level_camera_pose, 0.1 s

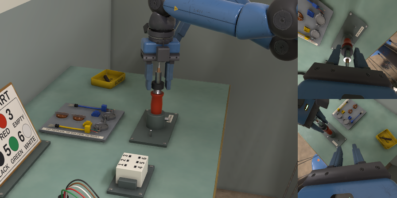R 84 381 1338, -44 82 -38, -66 0 75, 32. L 46 459 1156, 0 100 -1, 99 0 17, 42. Base. Camera 593, 2 40 92, 100 -5 0
R521595584456582462434500575032 L512615539500600499599500517042 B500500500

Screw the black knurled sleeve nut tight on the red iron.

L512615539500600499599500510002
